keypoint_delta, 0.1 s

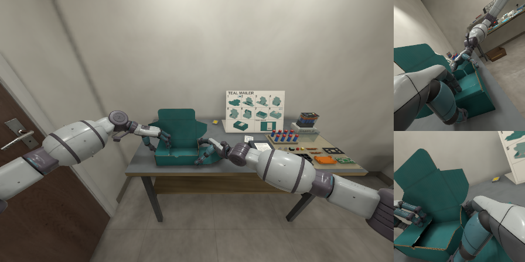R -1 524 552, -85 53 1, 0 -1 100, 119, tips 22 -17 149, 30 139 148, 6 138 151. L -202 493 558, 30 95 5, -93 30 -19, 50, tips 21 -23 153, 30 -93 155, 6 -94 154. Base. Head 0 34. Camera 558, 0 56 83, 100 0 0

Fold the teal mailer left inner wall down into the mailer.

R500502501500500499501502499t500521504i500489504m498490502 L520507505457499490471519493t500500500i500499500m500501500 B500500500 E499500
